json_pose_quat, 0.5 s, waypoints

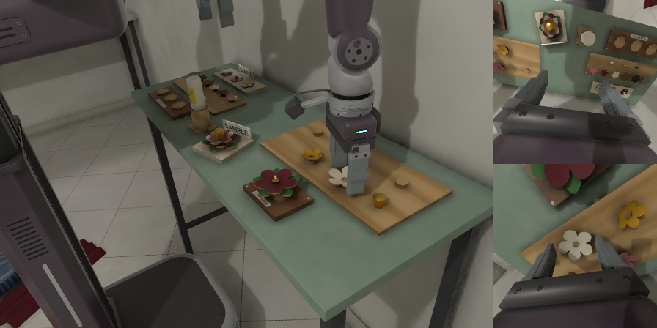R 380 -402 37, -1 0 -100, 39 92 0, 72. L 350 -23 257, 0 0 -100, 0 100 0, 94. Base. Camera -4 -791 423, 37 75 -55, 86 -50 -11
{"right": {"position": [0.380, -0.402, 0.037], "rotation": [0.004, -0.198, -0.980, -0.001], "gripper": 0.072}, "left": {"position": [0.350, -0.023, 0.257], "rotation": [0.001, 0.000, -1.000, -0.001], "gripper": 0.094}, "base": [0.000, 0.000, 0.000]}

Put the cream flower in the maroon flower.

{"right": {"position": [0.380, -0.402, 0.035], "gripper": 0.065}, "left": {"position": [0.350, -0.022, 0.257], "rotation": [0.000, 0.000, -1.000, 0.000]}, "base": [0.000, 0.000, -0.001]}
